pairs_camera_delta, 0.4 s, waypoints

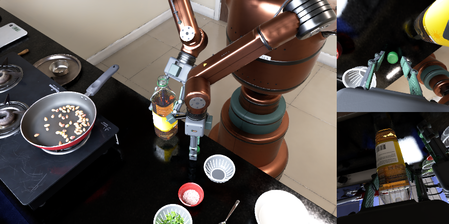R -19 -6 1083, -41 89 18, 78 45 -44, 73. L 94 126 1102, 3 67 74, 20 -73 66, 58. Camera 924, -3 -68 -74

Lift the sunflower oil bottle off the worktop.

R: position x=+0 y=+0 z=+1 rotation rx=-0.4 ry=-0.1 rz=+0.1 grip=+25 | L: position x=+0 y=+0 z=+0
